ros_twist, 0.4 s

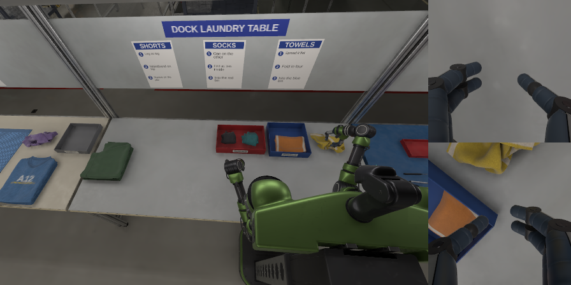R 617 -295 178, 10 9 -99, -70 -70 -14, 29, tips 0 -24 145, 12 22 146, -12 22 146. L 395 301 89, 0 0 -100, 87 -49 0, 47, tips 0 33 146, 12 -32 147, -12 -31 147. Base. Camera -129 355 1248, 55 8 -83, 7 -100 -5

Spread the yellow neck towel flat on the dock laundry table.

right_twist: {linear: {x: 0.000, y: 0.006, z: 0.002}, angular: {x: -0.01, y: 0.00, z: -0.01}}
right_gripper: {position: 0.029}
right_thumb: {thumb_x: 0.000, thumb_y: 0.000, thumb_z: 0.000}
right_index: {index_x: 0.000, index_y: 0.000, index_z: 0.000}
right_middle: {middle_x: 0.000, middle_y: 0.000, middle_z: 0.000}
left_twist: {linear: {x: 0.000, y: 0.006, z: -0.002}, angular: {x: -0.01, y: 0.00, z: 0.00}}
left_gripper: {position: 0.047}
left_thumb: {thumb_x: 0.000, thumb_y: 0.000, thumb_z: 0.000}
left_index: {index_x: 0.000, index_y: 0.000, index_z: 0.000}
left_middle: {middle_x: 0.000, middle_y: 0.000, middle_z: 0.000}
cmd_vel: {linear: {x: 0.002, y: -0.081}, angular: {z: -0.060}}
